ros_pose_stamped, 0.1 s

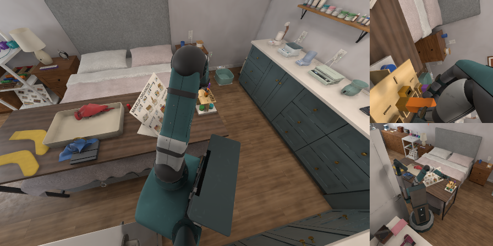R 65 -630 1045, -41 -31 -86, 58 -81 2, 15, tips 14 29 125, 21 58 126, 4 61 126. Base. Head -70 55. Camera -35 105 1648, 20 -54 -82, -94 -34 0
pose: {position: {x: 0.0647, y: -0.6301, z: 1.0449}, orientation: {x: 0.919, y: 0.291, z: -0.252, w: 0.088}}
gripper: {position: 0.0154}
thumb: {thumb_x: 0.0143, thumb_y: 0.0290, thumb_z: 0.1247}
index: {index_x: 0.0211, index_y: 0.0581, index_z: 0.1258}
middle: {middle_x: 0.0039, middle_y: 0.0607, middle_z: 0.1257}
base: {forward: 0.0000, left: 0.0000, turn_left: 0.000}
head: {pan: -1.221, tilt: 0.958}

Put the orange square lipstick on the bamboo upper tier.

pose: {position: {x: 0.0396, y: -0.6716, z: 1.0357}, orientation: {x: 0.929, y: 0.261, z: -0.246, w: 0.089}}
gripper: {position: 0.0000}
thumb: {thumb_x: 0.0153, thumb_y: 0.0375, thumb_z: 0.1225}
index: {index_x: 0.0208, index_y: 0.0518, index_z: 0.1234}
middle: {middle_x: 0.0043, middle_y: 0.0592, middle_z: 0.1246}
base: {forward: -0.0001, left: 0.0000, turn_left: 0.000}
head: {pan: -1.220, tilt: 0.959}
